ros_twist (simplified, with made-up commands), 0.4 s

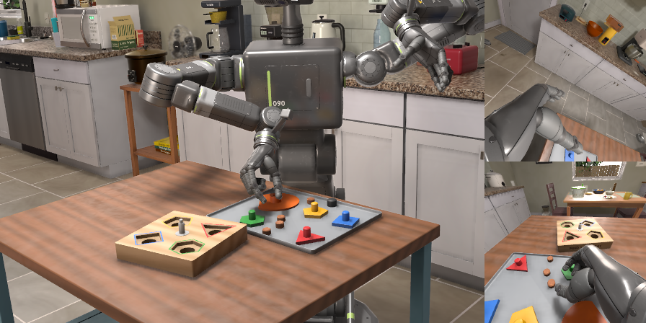R 482 -27 62, 46 41 -79, 70 -71 4, 18, tips 15 24 124, 16 70 126, 6 44 74, -10 40 66, -22 39 60. L 394 333 340, 79 -30 -53, -11 -93 36, 96, tips 15 12 123, 21 -106 124, 4 -106 125, -13 -107 122, -28 -104 102. Base. Camera 1944 170 595, -94 -17 -29, -16 99 -6

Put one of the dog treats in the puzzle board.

right_twist: {linear: {x: 0.005, y: 0.006, z: -0.012}, angular: {x: 0.00, y: 0.00, z: 0.00}}
right_gripper: {position: 0.018}
right_thumb: {thumb_x: 0.000, thumb_y: 0.000, thumb_z: 0.000}
right_index: {index_x: 0.000, index_y: 0.000, index_z: 0.000}
right_middle: {middle_x: 0.000, middle_y: 0.000, middle_z: 0.000}
right_ring: {ring_x: 0.000, ring_y: 0.000, ring_z: 0.000}
right_little: {little_x: 0.000, little_y: 0.000, little_z: 0.000}
left_twist: {linear: {x: 0.000, y: 0.000, z: 0.000}, angular: {x: 0.00, y: 0.00, z: 0.00}}
left_gripper: {position: 0.096}
left_thumb: {thumb_x: 0.000, thumb_y: 0.000, thumb_z: 0.000}
left_index: {index_x: 0.000, index_y: 0.000, index_z: 0.000}
left_middle: {middle_x: 0.000, middle_y: 0.000, middle_z: 0.000}
left_ring: {ring_x: 0.000, ring_y: 0.000, ring_z: 0.000}
left_little: {little_x: 0.000, little_y: 0.000, little_z: 0.000}
cmd_vel: {linear: {x: 0.000, y: 0.000}, angular: {z: 0.000}}
